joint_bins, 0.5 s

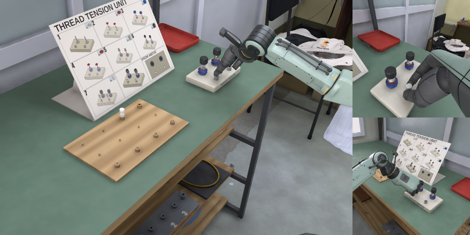R joints -11 0 108 -33 -75 90, 610 -4 64, 46 17 -87, 34 -94 0, 0, tips 20 42 148, 22 69 150, 8 54 76, -14 51 68. Torso joints 761. Camera 4 1029 721, 48 -64 -59, -77 -63 6

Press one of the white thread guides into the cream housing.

128 128 120 127 134 133 1 129 128 129 128 128 128 128 128 128 128 128 128 128
